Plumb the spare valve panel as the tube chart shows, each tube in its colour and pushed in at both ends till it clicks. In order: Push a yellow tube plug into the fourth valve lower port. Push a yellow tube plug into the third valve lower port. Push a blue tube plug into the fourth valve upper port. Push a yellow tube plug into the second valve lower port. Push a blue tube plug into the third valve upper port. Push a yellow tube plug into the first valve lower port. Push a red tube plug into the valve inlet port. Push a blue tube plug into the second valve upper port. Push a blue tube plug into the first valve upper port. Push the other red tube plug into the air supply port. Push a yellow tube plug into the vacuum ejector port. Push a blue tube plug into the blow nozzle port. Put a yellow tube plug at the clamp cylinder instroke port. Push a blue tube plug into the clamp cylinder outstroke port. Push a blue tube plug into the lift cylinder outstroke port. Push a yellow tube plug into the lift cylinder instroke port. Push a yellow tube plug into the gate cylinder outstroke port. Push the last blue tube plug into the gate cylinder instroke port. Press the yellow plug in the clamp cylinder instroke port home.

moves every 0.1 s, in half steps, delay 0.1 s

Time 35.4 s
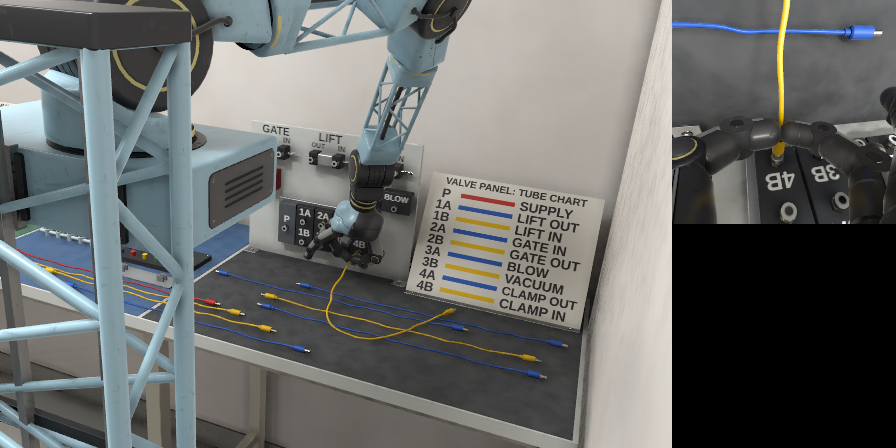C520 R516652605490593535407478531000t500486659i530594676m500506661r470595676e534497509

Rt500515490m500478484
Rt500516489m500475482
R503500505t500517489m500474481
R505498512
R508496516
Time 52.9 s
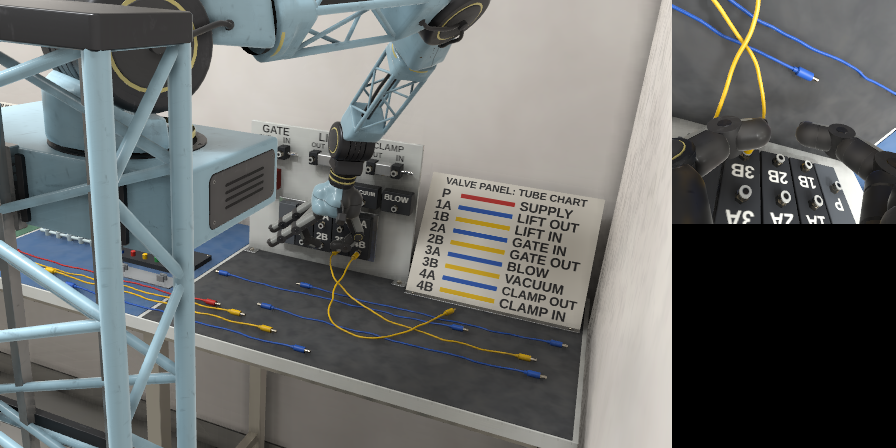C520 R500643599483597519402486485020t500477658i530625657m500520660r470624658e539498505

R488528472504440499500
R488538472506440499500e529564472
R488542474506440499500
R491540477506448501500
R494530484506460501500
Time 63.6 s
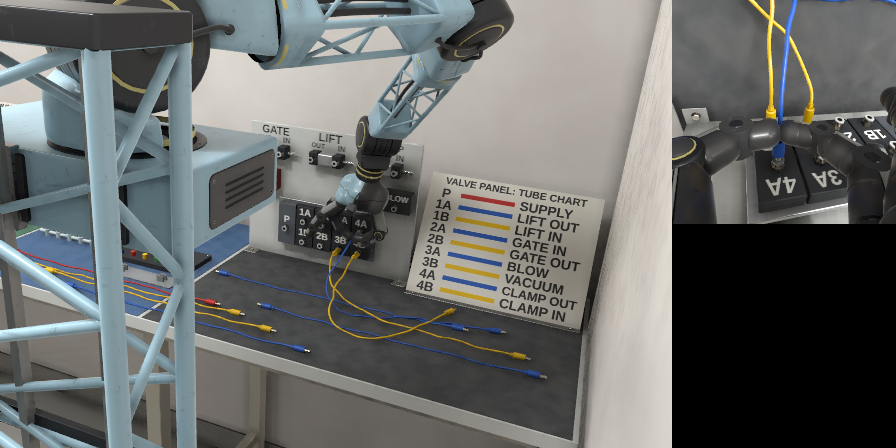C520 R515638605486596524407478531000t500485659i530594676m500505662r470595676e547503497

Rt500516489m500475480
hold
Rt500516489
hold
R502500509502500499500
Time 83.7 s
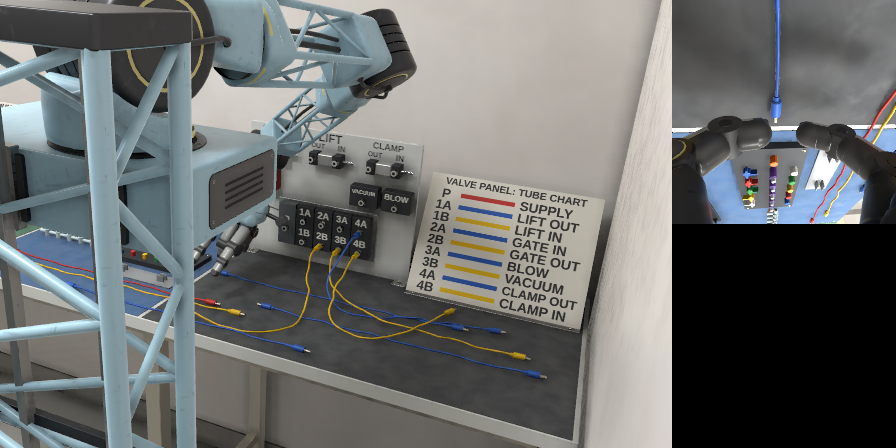C520 R445654605471596500466490406020t500477658i530624657m500520660r470625657e517524523

R502522500500504500500t500502500m500498500e498518500
R502548500500506498500t500502499m500497499r500499501e494536499
R502562500t500505497i500495504m500491496r500495504e487542501
R500556500502504500500t500500499i500501500m500499500r500501500e486540505
R500542500502502500500t500503499i500498502m500495498r500498502e492528500
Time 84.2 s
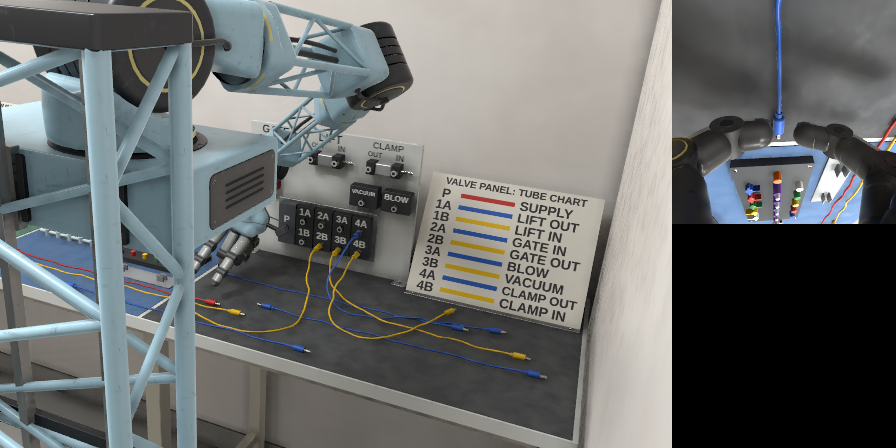C520 R445662605472596501464490407014t500479657i530623658m500517659r470623658e516530523

R500530498t500500501i500502498m500503502r500502498
Rt500500501r500501499
R500506500
hold
Rt500498503
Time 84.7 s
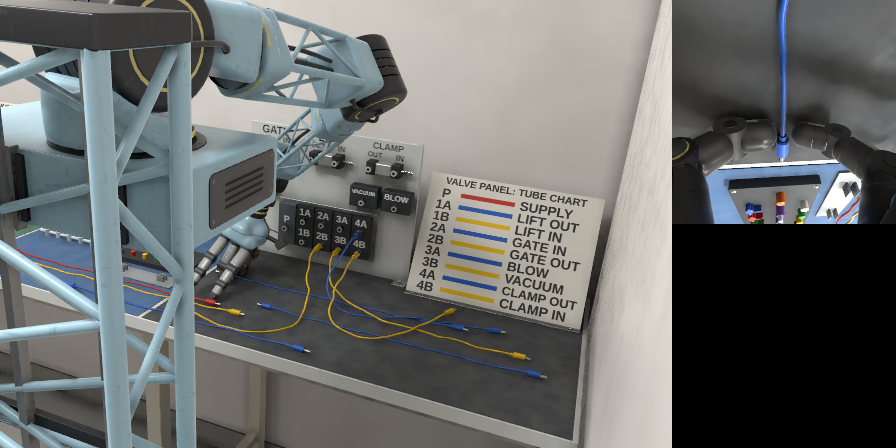C520 R445668605472596502463491408012t500482656i530624657m500517660r470624657e514534523

Rt500499502m500499500
R499502498t500503502m500495500
hold
R499502498t500503501m500495500
Rt500503501m500495500
Rt500503501m500495500
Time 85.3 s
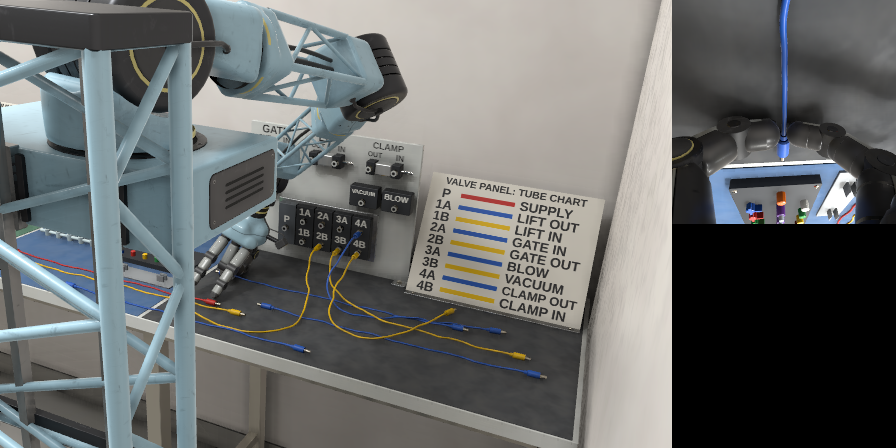C520 R445668605472596502463491408004t500485657i530624657m500512660r470624657e515534524

Rt500503501m500495500
Rt500504500m500495500
R499502498t500499501m500499500
R499496498t500505497i500498502m500491494r500497503
R499488498t500511494i500495504m500482488r500493506
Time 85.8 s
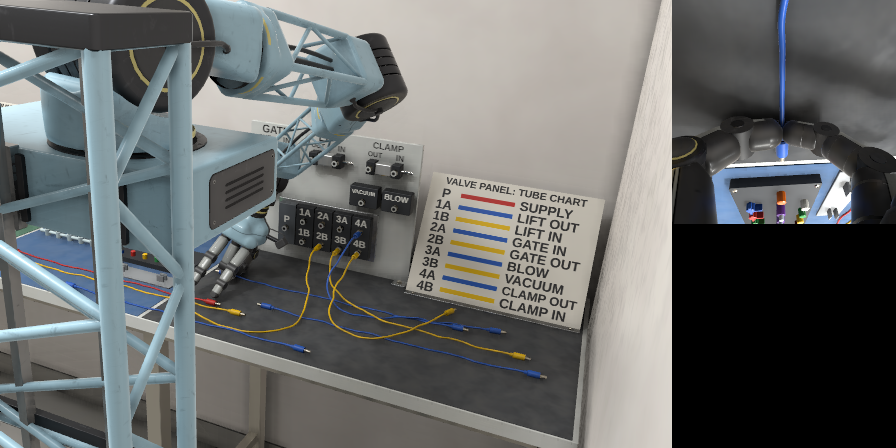C520 R445668605472596502463491408000t500486658i530624657m500508661r470624657e515533524

R499472498t500513492i500492506m500479486r500493506
R500460498t500510495i500492506m500484490r500492506
R500448500t500507496i500492506m500488493r500492506
R500448500i500492505r500492506
R500462500i500492505r500492505
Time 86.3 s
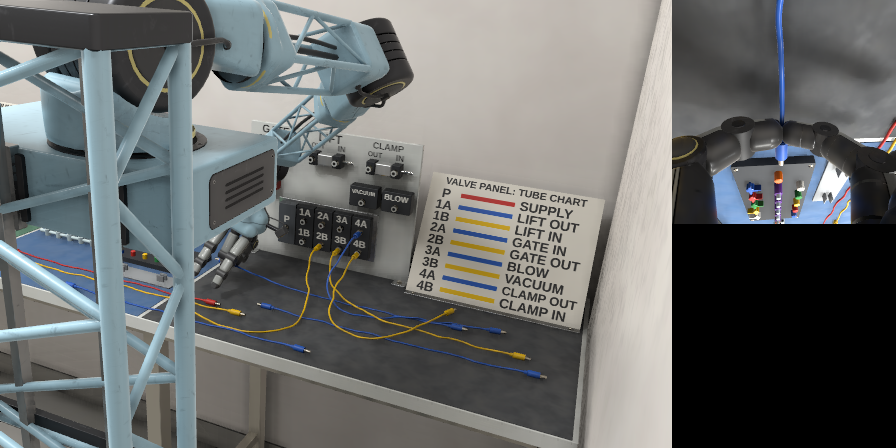C520 R445659605472596502463491408000t500487658i530614665m500507661r470613666e516527523

Ri500492505r500492505
R500498500i500494504r500492505
Ri500494504r500492505
Ri500494504
R501498496500502500500i500494504e505502497
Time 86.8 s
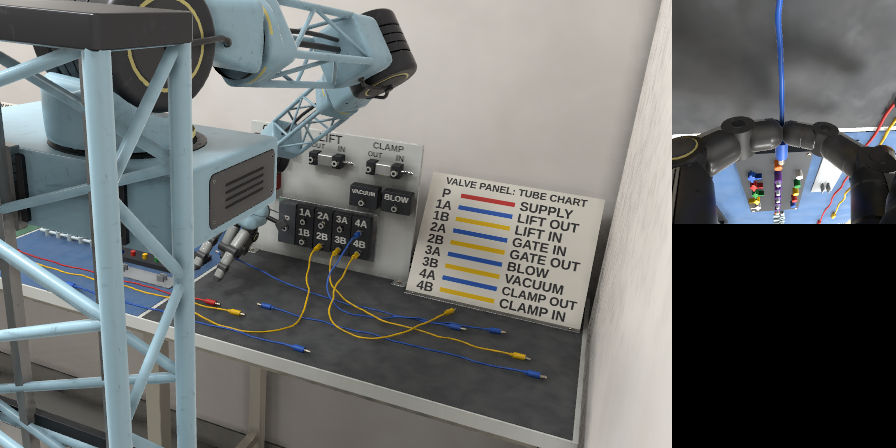C520 R445656605472596502463491408000t500487658i530603672m500507661r470601674e517524523

R508492483498510500500i500493504r500499500e514490493
R516486467498520500500i500494503e526466486
R530472444496536499500t500508496m500487492r500499500e541432475
R541464424494548499500t500510494m500484490r500497501e544410470
R548458413494554499500t500511493m500482488e541392465
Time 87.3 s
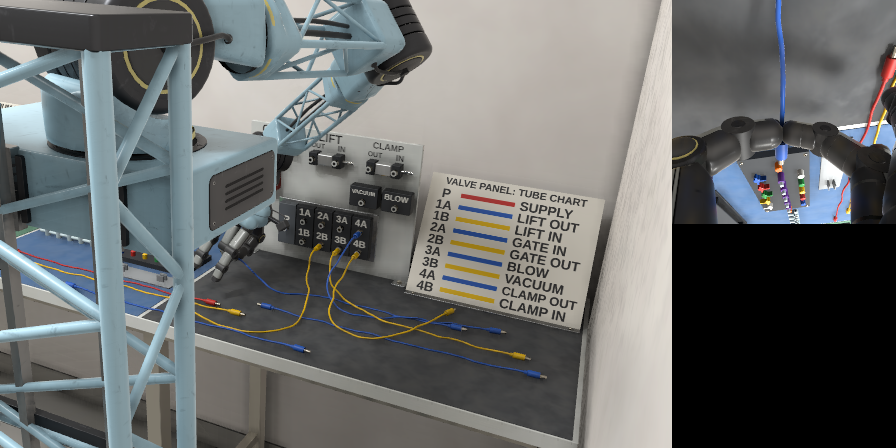C520 R449652597473596505446489416000t500487658i530595676m500507661r470598675e522517520

R550460411494556501500t500512492m500480486r500497501
R552462420491558502500t500514491m500478484
R555464433491558502500t500515490m500476483
R559468453491556502500
R563472468491556502500t500515490e506436475
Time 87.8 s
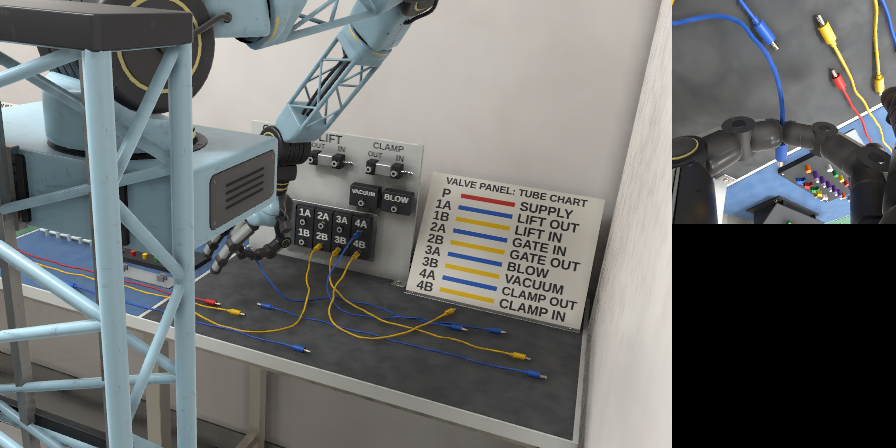C520 R463642577477597513412486454000t500488658i530595676m500507660r470595676e528489512

R570476490491558504500e510456476
R576482510493558504500e513472479
R579486538493558504500e516492483
R583492557495556505500e517508488
R586496570495554503500e519522490
